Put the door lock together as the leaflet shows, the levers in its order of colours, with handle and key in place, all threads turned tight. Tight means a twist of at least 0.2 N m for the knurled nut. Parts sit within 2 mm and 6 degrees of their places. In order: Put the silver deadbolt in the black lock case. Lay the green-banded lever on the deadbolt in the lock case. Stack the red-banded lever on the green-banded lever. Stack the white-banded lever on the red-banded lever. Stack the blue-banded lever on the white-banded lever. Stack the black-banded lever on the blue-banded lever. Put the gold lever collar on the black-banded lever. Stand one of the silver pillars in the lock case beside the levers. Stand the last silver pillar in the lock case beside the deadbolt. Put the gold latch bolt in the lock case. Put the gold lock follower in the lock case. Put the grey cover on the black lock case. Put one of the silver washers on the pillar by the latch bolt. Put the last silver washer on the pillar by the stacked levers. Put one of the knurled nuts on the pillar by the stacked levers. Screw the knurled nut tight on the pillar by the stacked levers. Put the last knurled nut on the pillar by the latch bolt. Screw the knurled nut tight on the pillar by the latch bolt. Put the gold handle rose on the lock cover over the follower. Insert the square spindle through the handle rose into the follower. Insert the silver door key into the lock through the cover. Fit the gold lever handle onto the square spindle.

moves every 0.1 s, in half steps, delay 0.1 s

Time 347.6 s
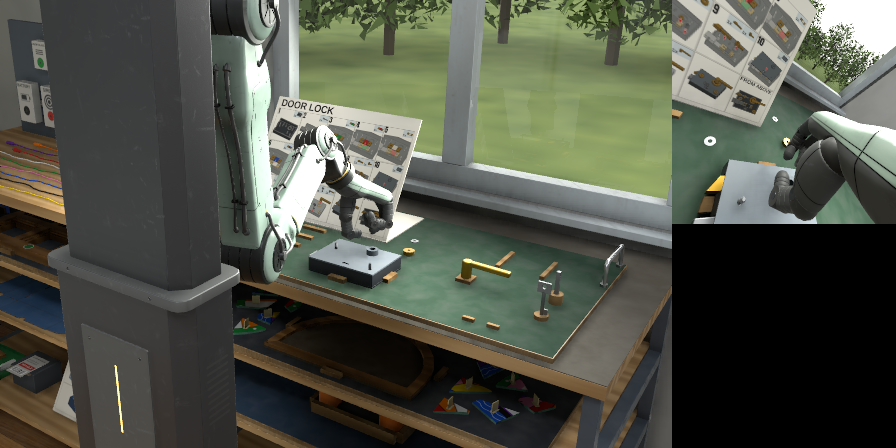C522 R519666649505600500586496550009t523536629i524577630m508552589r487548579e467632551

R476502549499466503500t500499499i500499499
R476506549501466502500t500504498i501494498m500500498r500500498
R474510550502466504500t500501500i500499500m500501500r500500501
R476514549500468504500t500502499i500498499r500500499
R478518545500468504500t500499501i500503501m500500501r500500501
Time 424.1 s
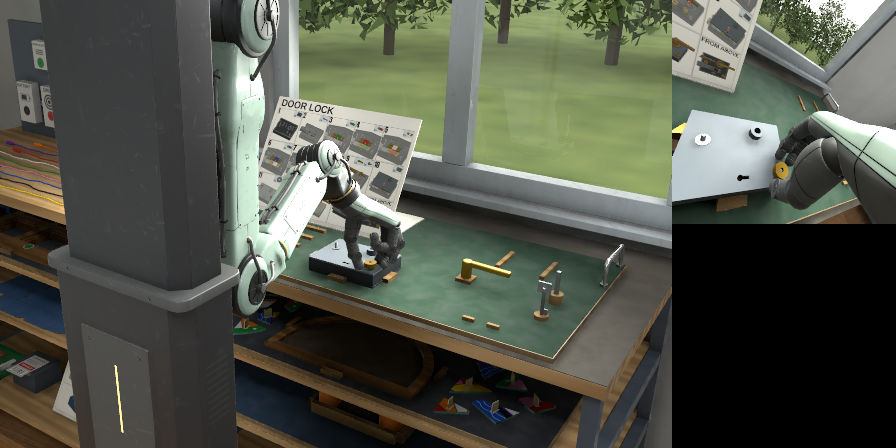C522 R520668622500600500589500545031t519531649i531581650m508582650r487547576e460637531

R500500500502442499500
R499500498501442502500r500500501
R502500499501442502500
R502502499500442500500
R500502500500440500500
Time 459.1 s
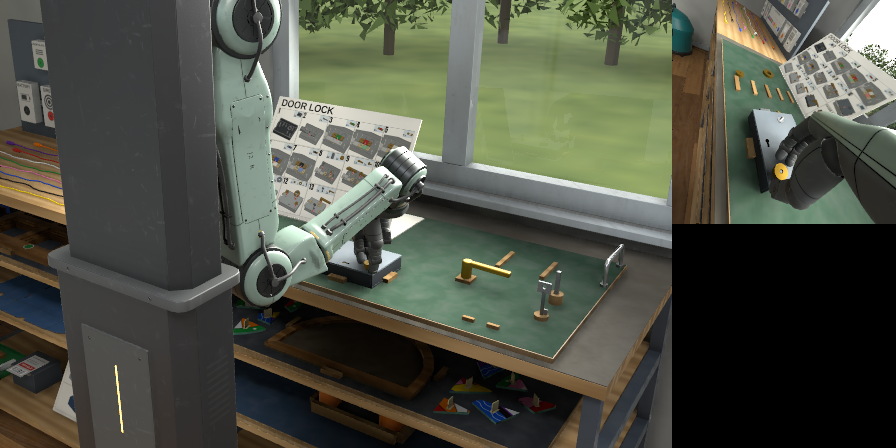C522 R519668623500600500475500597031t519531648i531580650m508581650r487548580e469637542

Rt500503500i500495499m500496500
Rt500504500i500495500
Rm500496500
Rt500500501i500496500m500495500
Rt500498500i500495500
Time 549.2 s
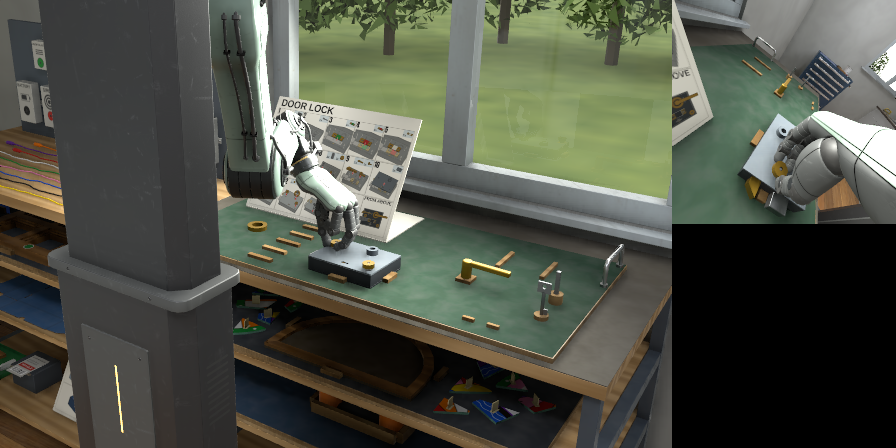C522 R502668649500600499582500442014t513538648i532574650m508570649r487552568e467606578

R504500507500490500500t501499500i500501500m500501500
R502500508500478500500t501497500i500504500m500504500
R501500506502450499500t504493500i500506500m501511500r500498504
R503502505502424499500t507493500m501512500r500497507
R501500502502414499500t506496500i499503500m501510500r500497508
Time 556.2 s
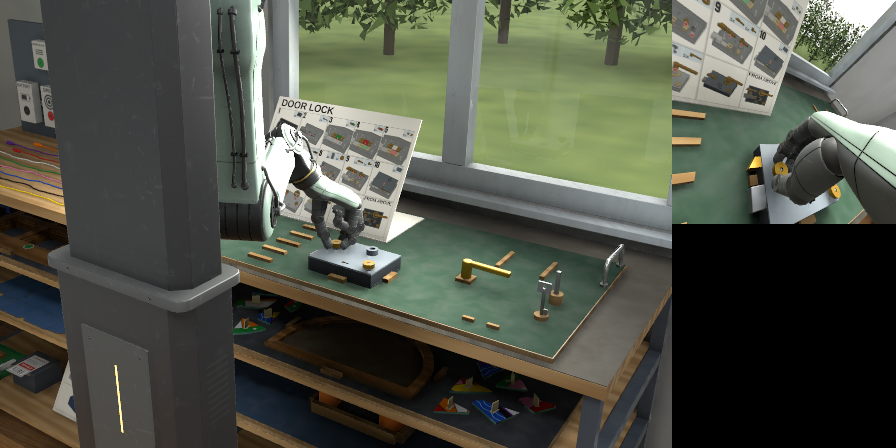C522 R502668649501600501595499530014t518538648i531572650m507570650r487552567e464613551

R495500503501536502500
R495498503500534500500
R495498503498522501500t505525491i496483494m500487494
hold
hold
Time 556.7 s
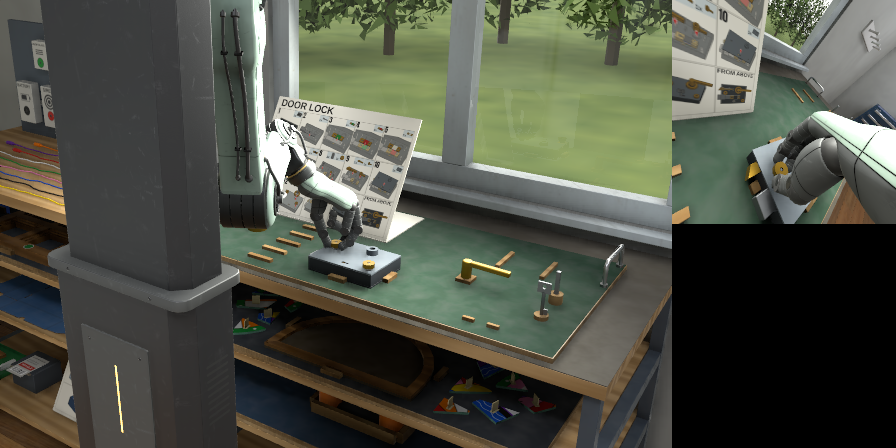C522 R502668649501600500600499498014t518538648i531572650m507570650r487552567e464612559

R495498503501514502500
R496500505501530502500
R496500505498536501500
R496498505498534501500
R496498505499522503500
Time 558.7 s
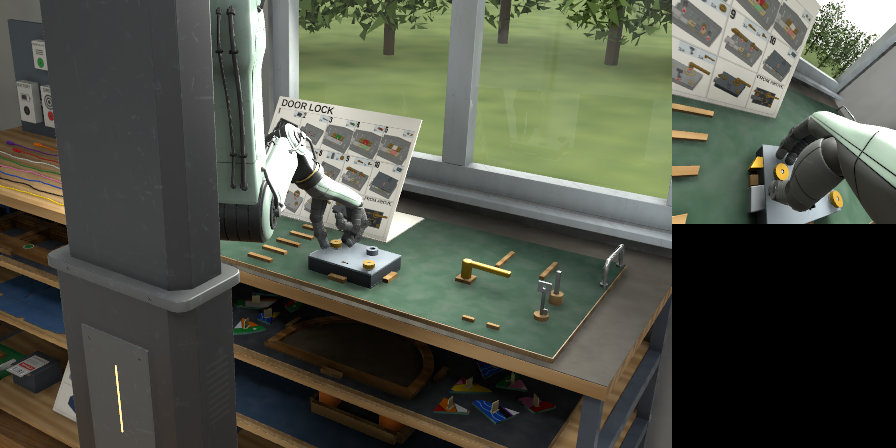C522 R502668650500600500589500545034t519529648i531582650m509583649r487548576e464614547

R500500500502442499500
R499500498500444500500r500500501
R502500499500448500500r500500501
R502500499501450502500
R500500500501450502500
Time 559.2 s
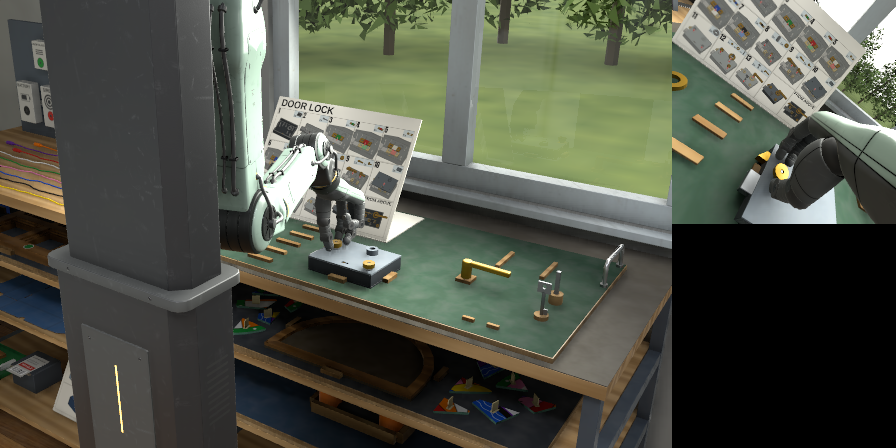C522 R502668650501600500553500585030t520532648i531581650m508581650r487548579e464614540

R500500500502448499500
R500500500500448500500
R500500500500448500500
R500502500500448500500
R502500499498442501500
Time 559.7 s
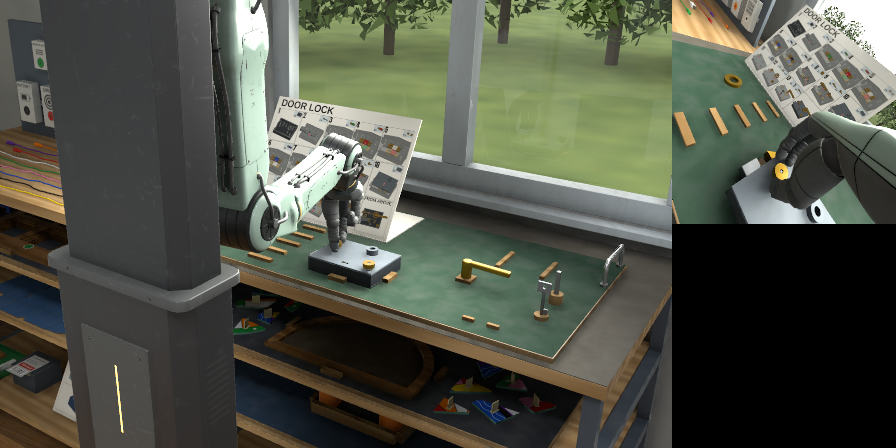C522 R502668650500600500507499600030t520532648i531581650m508581650r487548580e465614543

R502500499498438501500
R501500502501442502500
R501500502501466502500
R502500499498490501500
R499500498
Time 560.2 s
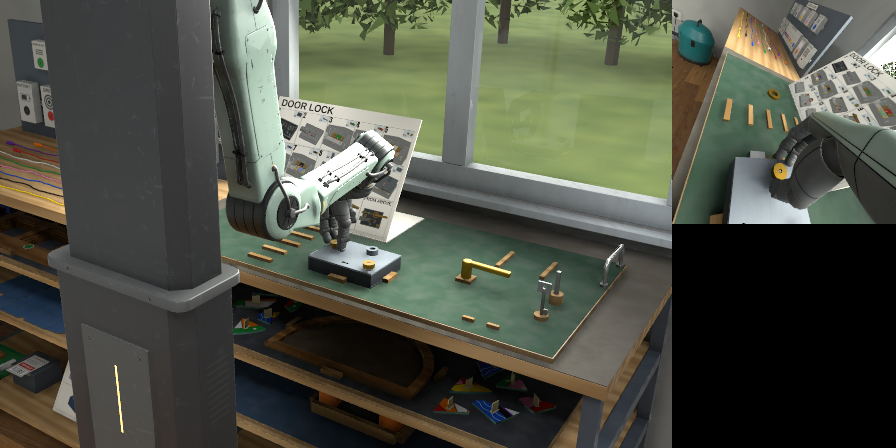C522 R502668650500600501459499591030t520532648i531581650m508581650r487548580e472613552

hold
hold
Rt500499500m500499500
Rt500503500i500497500m500496500
Rt500504500i500496500m500495500
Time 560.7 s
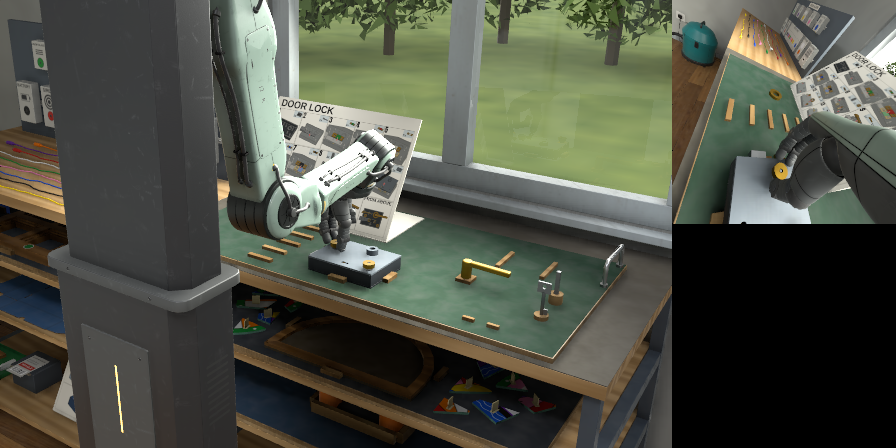C522 R502668650500600500459500591030t520532648i531581650m508581650r487548580e472613552

Ri500495500m500495500
Rt500499500i500495500m500494500
Rt500498500i500495500m500495500
Ri500495500m500494500
Ri500495500m500494500
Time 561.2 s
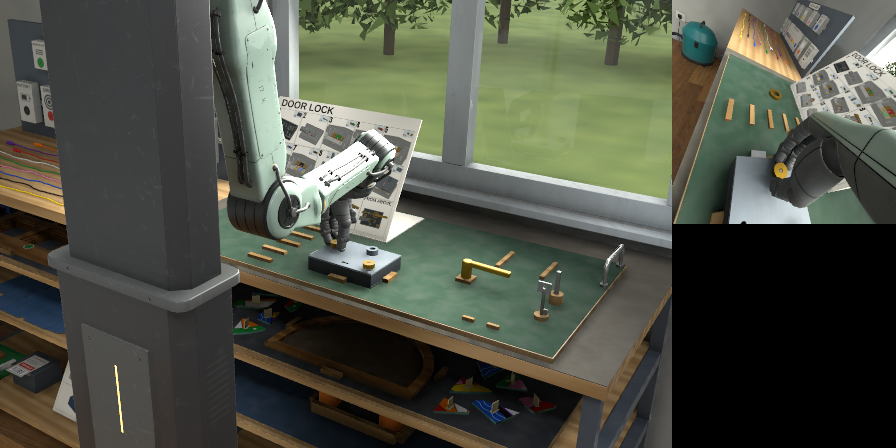C522 R502668650500600500459500591022t519533648i531574650m508573650r487548580e472613552

Ri499500500m500494500
Rt500502500i500499499m500499499
Rt501512498i499494498m499495497r500500498
Rt502522494i499489496m499491494r500500496
Rt502519495i498490497m499491496
Ri498490497m499490496r500500496
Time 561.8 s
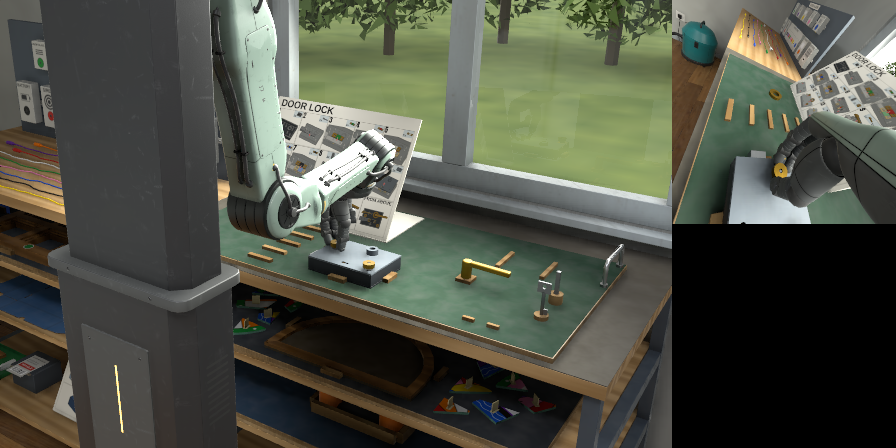C522 R502668650500600500459500591016t519535648i531571650m508569650r487548578e472613552

Rr500500497
R501500497500510500500i498489497r500500497
R504500495500524500500t502518495m500491496r500501497
R504498495500534500500t502519494i498489496r500501497
R502500495500536500500t502521494i498487495m500489495r500501497
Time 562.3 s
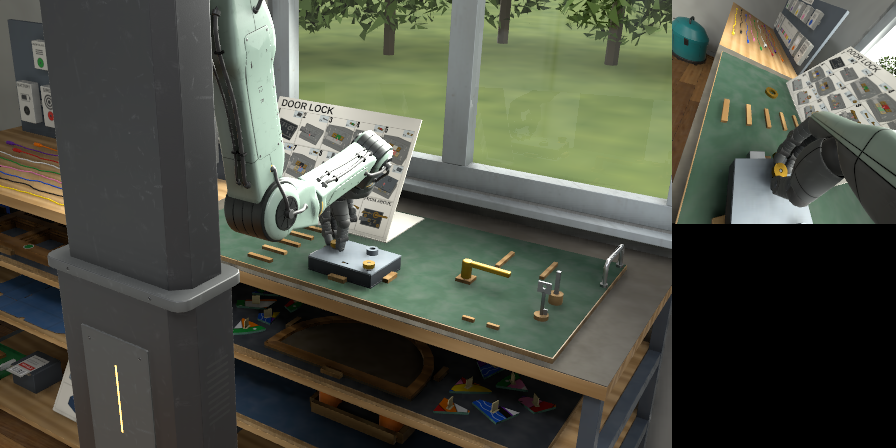C522 R502668650499600500464500593015t519535648i531571650m507568650r487549573e471613550

R502500495501536497500t503523493i497485495m499487494r500501497
R502500495499538498500t503524492i497485494m499487493r500501497
R500500496500538500500
R500500496500538500500r500502499
R500500496500538500500
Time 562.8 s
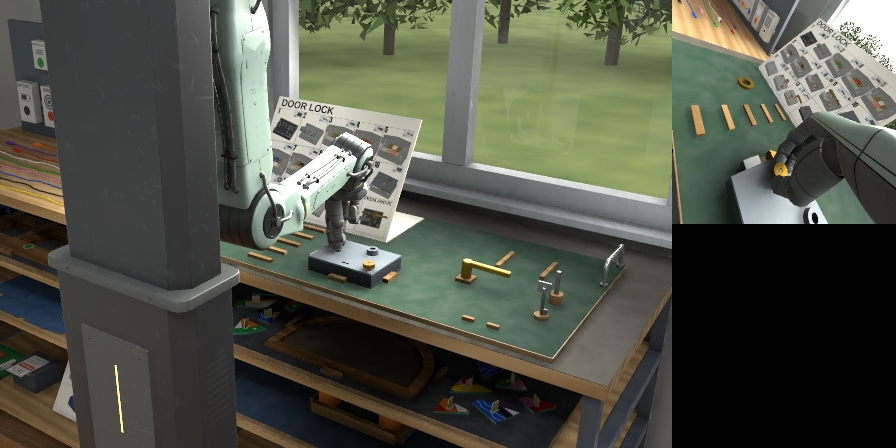C522 R503668649500600500498500600015t519536648i531571650m508569650r487550568e466614544

R498498496499536498500
R498500496499536498500
R498500496500538500500
R497500495500538500500
R498500496500536500500t507524492m499486493
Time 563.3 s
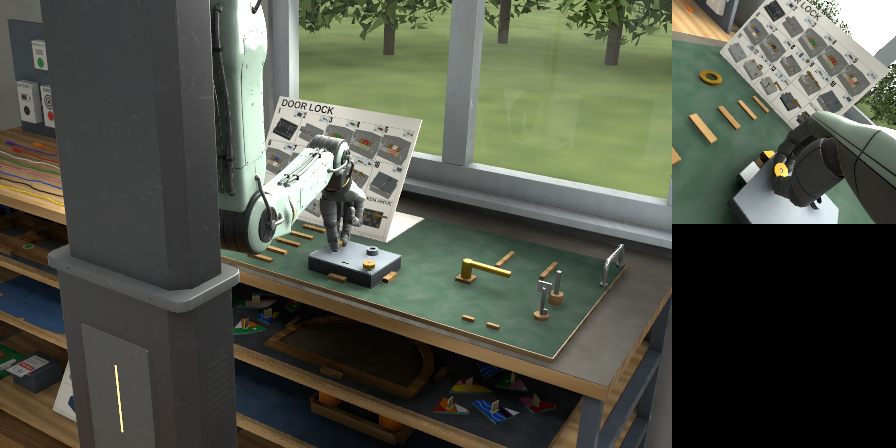C522 R503668649500600501535500594015t517536648i531571650m508569650r487552568e464614539

R498500496500528500500
hold
hold
R496500497498504501500
R496500497498516501500
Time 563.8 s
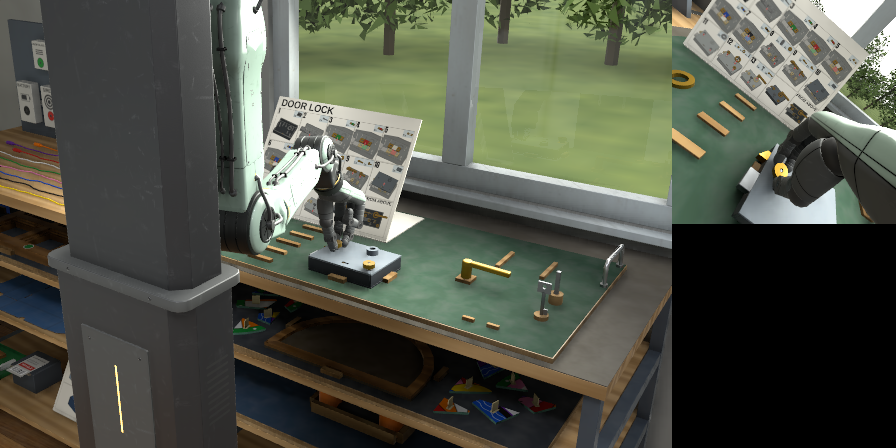C522 R503668649500600501552499585015t516536648i531571650m508570650r487552568e463614539

R496500497498530501500
R496500497500536500500t509524492i497485495m499485493
R496498497500538500500
R496498497500538500500
R496500497500538500500
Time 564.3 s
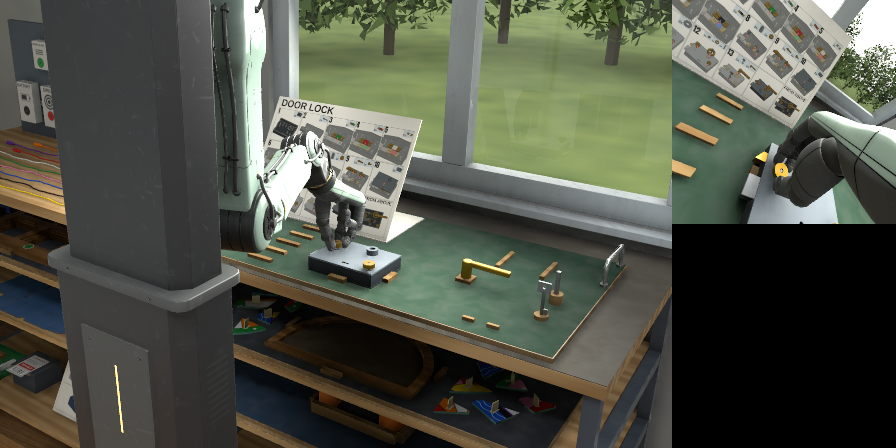C522 R502668649500600501569499572015t516536648i531570650m508570650r487552568e464614541

R495500498498538501500t511524492
R495498498498536501500
R495498498498524501500
hold
hold
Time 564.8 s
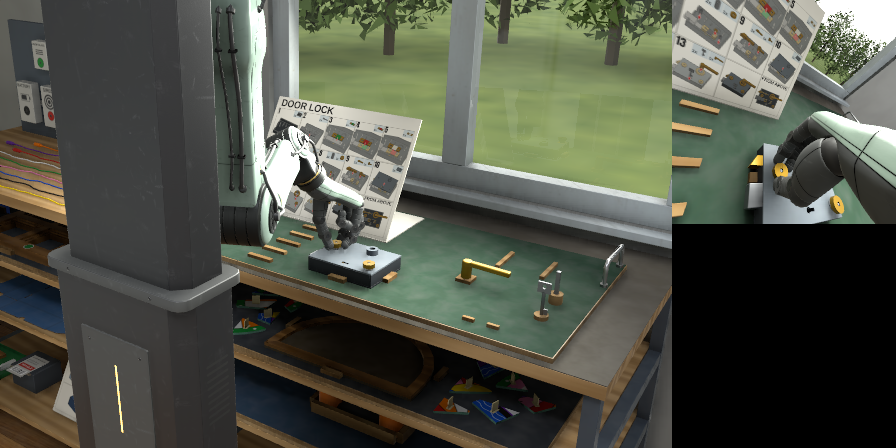C522 R502668649500600501589499545015t515537648i530570650m508570651r487552568e464614546

R496500502500500500500t510518495i498489496m500488495
R498500505t503506499i499496499m500496499
R498498505498498501500t500499500i500501500m500501500
R497500504498496501500
R497500504501492502500t501500500i500501500m500501500
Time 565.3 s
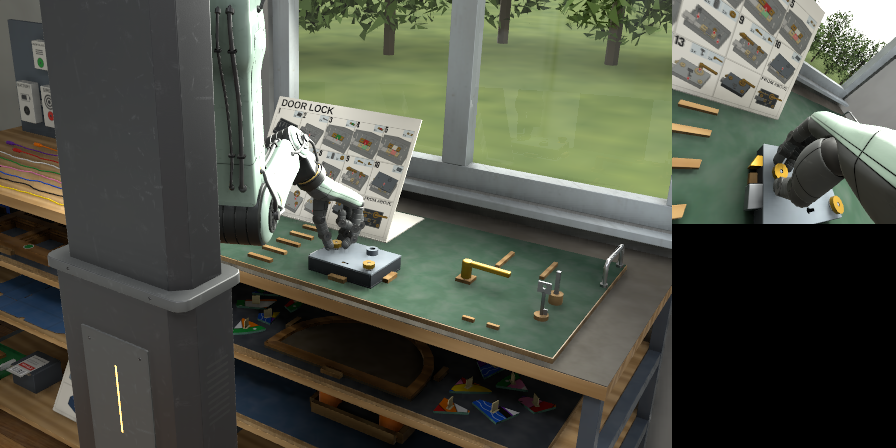C522 R503668649501600500589499546017t514535648i531570650m508571651r487552568e464614547

R498500501501484502500t502500500i500501500m500501500
R498500501500466500500t502498500i500503500m500503500
R498500501500450500500t503494500i500509500m500509499r500498503
R500500500500446500500t504493500i500509500m500509499r500497507
R500500500501446502500t504497500i500506500r500497508
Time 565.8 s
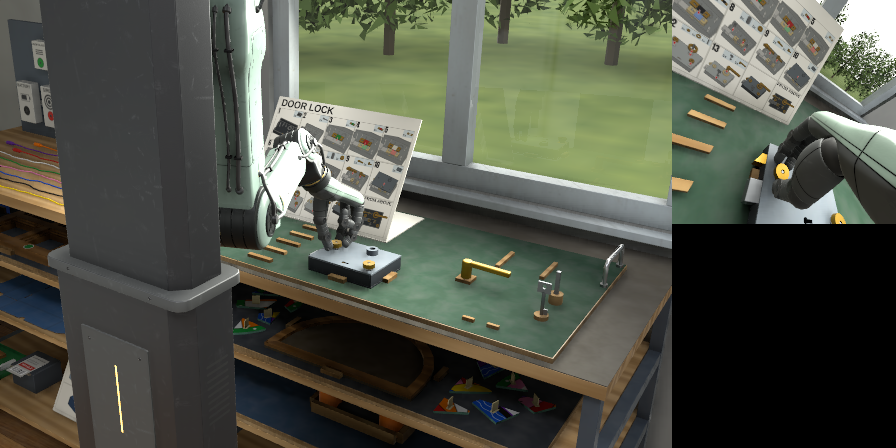C522 R502668650500600500578500563022t515533648i531573650m508574651r487552568e464614542

R500500500501448502500t502501501m500502500r500498507
R502500499502448499500t501503501m500499500r500499505
R502500499502448499500t501503500
R500500500500448500500r500500502
R500500500500448500500
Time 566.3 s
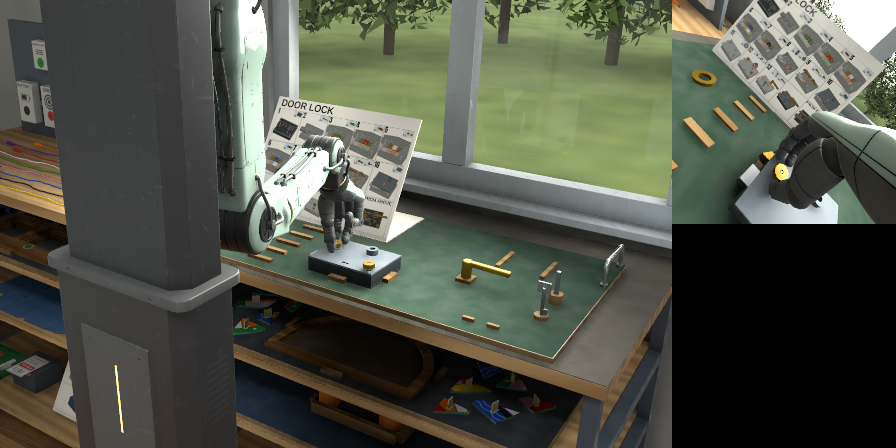C522 R502668650500600500537499593032t519530649i531581650m508581650r487548578e464614540

R502500499500446500500
R502500499498444501500
R500500500498444501500
R500500500501464502500
R500500500501488502500
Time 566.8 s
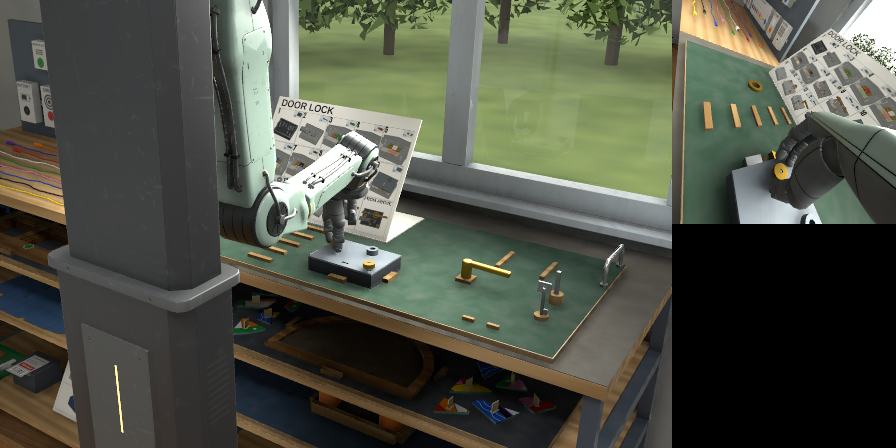C522 R502668650500600500481500598030t520531648i531581650m508581650r487548579e469614547

hold
hold
hold
hold
Rt500502500i500496500m501497500
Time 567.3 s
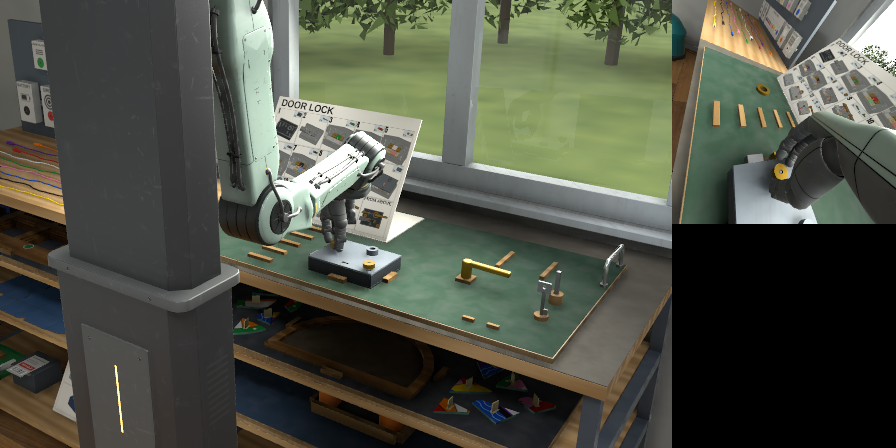C522 R502668650500600501476499597030t520531648i531581650m508581650r487548579e469613548

Rt500504500i500494500m501495500
Ri500494500m500495500
Rt500499500i500494500m500495500
Ri500494500m500495500
Ri500494500m500495500
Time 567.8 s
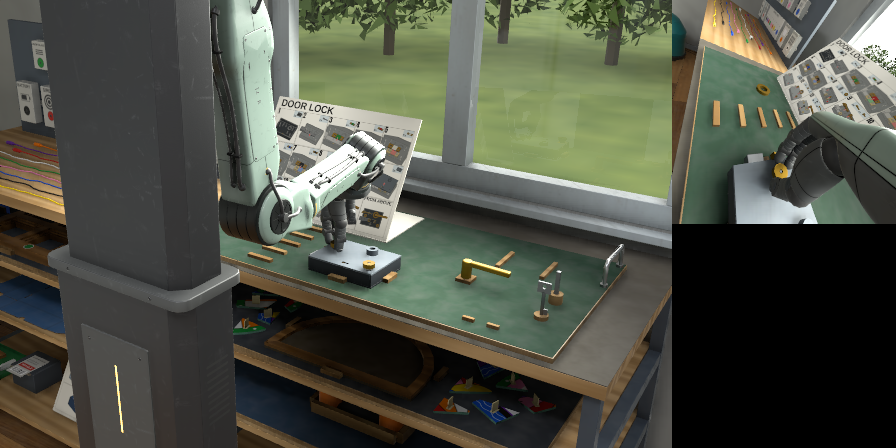C522 R502668650500600501476499597023t520533649i531574650m508575650r487548579e469613548

Ri500493500m500494500
Ri500498499m500494500
Rt500502500i500497499m500499499
Rt501511498i499494497m499496497r500500499
Rt502521495i498489496m499492495r500500497
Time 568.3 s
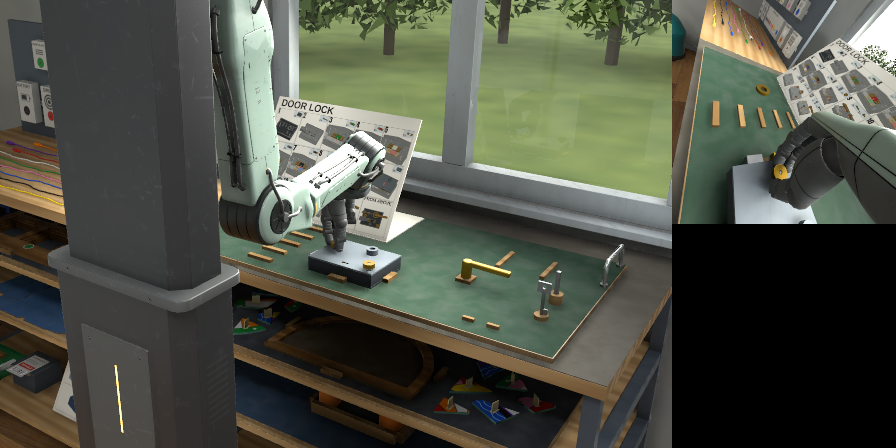C522 R502668650500600501476499597019t520531649i531569651m508569651r487548579e469613548

Rt502521494i497488496m499490495r500500496
Rt501519495m500491496
Rr500500497
R502500499499506498500i498488496r500500497
R504500495499520498500m499491497r500500497
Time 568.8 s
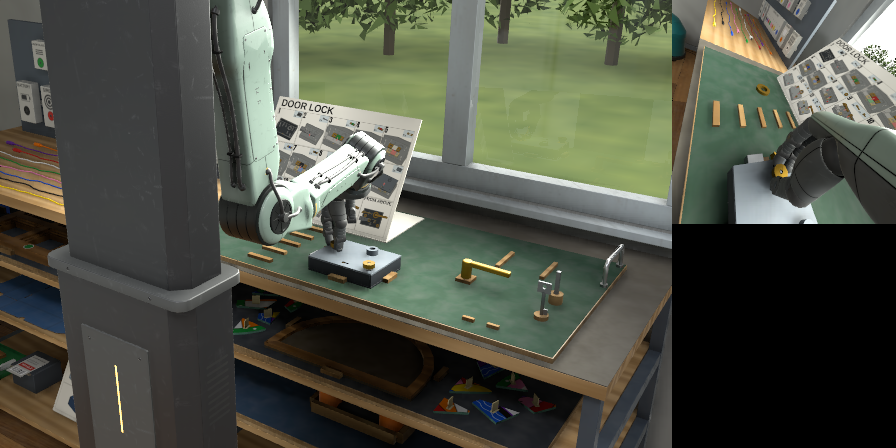C522 R502668650499600501476499597015t520534648i531568650m508569649r487548575e469613548

R505500493500532500500t502520494i497487495r500501497
R504500495500536500500t503521493i496486494m499489495r500501497
R503500496500538500500t504523493i496484494m499487494r500501497
R503500496500538500500t506524492m499486493r500501497
R503500496499538498500
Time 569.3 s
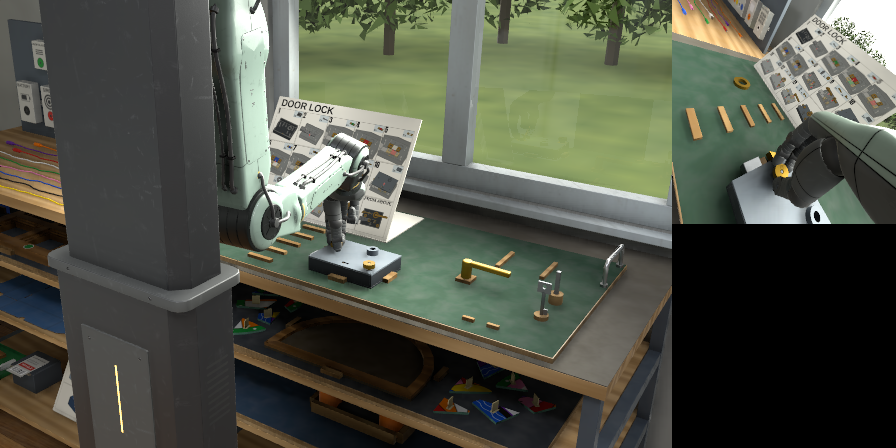C522 R502668650499600501503499600014t516536648i531567650m508570650r487549570e466614543

R504500495499538498500t509524492r500501498
R504500495500538500500
R502500495500538500500t512524493m500485493r500502499
R502500495499532498500
R504500495499518498500
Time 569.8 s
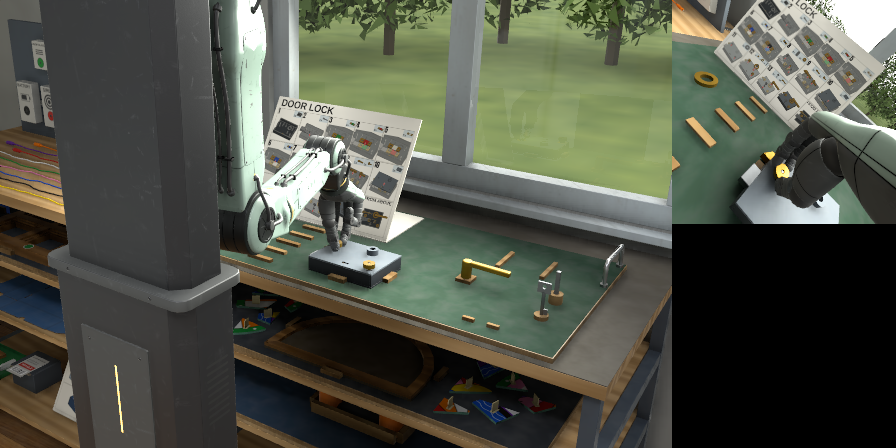C522 R502668650500600501538499592013t512537647i532566650m508571651r487551567e463614539

Rt515524492i496486494m499483492
hold
hold
R502500495498518501500t516524492
R502500495498534501500
R500500496498540501500t517524492i495485494
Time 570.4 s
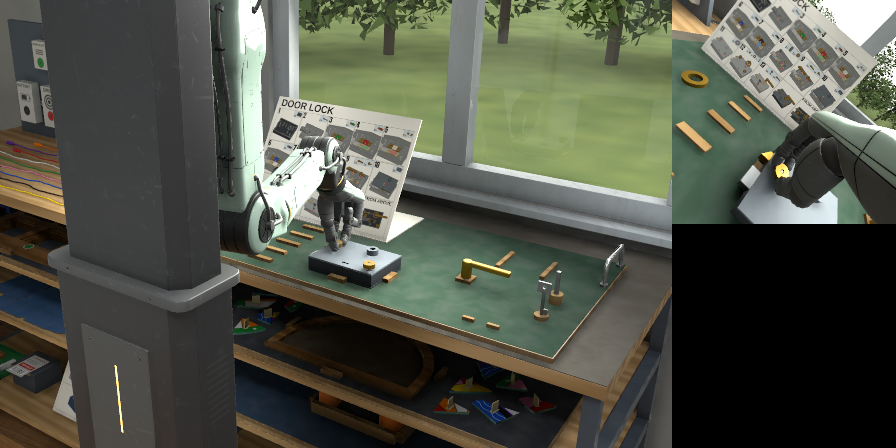C522 R502668650500600501544499590013t513536648i532566650m509571650r487552567e463614539

R500500496497538499500
R500500496499524498500
Rt519525492i495484493
R501500493498504501500
Rt505522493i497487494m498481491
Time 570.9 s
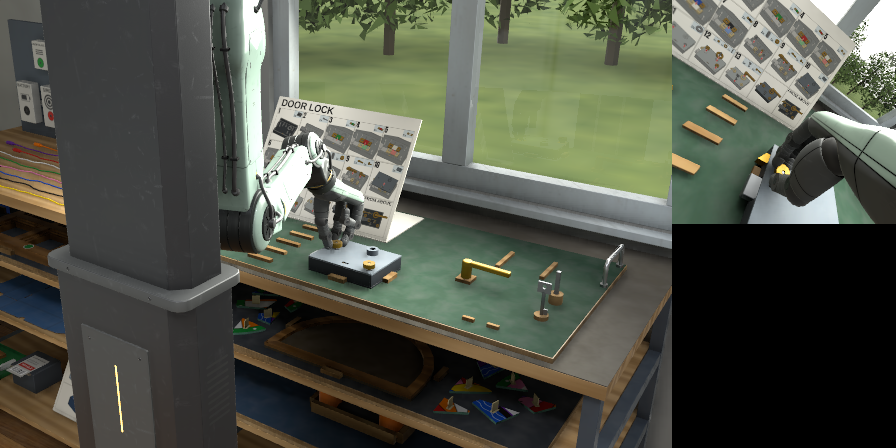C522 R502668650501600501565499576012t525538648i531564650m509572651r487552567e463614540

Rt495514496i497486495m498480491
Rt493513496i498489496m498485494
R503500492t493507498i499496498m498491496r500499503
R502500495t491494501i500509500m499502498r500497508
R503500496500498500500t490486503i501515501m500510499r500499508
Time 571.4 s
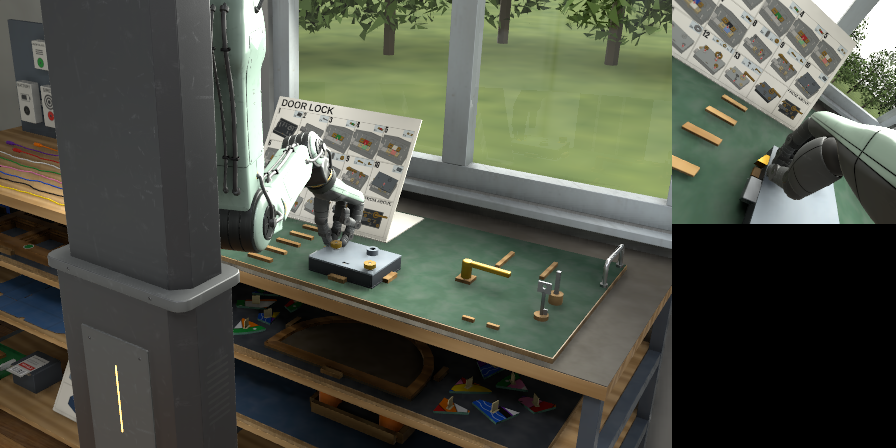C522 R502668650500600501566499575000t533547646i531562649m508570651r487552568e464614541

R504500495500496500500t489484503i501515501m500511499r500497509
R504502495500490500500t487486502i500513500m500509500r500499506
R504500498500484500500t488491500i499506500m500503500
R500500500500470500500t496498500
R498500501500456500500t500502500
